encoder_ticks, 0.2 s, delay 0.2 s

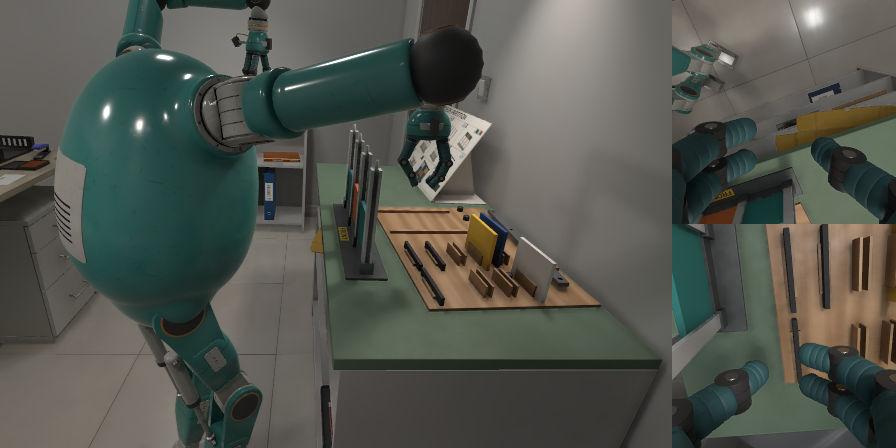R joints 97 98 -78 119 105 -89 81, 373 -367 232, 2 -4 -100, 77 -63 4, 19, tips 0 -19 146, 12 17 146, -12 18 147. L joints 148 82 -117 109 -53 90 72, 379 268 359, 0 1 -100, 89 45 0, 35, tips 0 27 145, 12 -26 147, -12 -26 147. Torso joints 479. Base. Camera -352 -835 482, 65 65 -40, 72 -69 6
3147,3168,1165,3398,3241,1040,2966,19,0,-19,146,12,17,146,-12,18,147,3736,2979,715,3284,1440,3069,2870,35,0,27,145,12,-26,147,-12,-26,147,479,0,0,2048

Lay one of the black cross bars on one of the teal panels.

3010,3257,1104,3417,3156,1209,2838,19,0,-19,146,12,17,146,-12,18,147,3735,2979,715,3284,1440,3069,2870,36,0,27,145,12,-27,147,-12,-26,147,479,0,0,2048
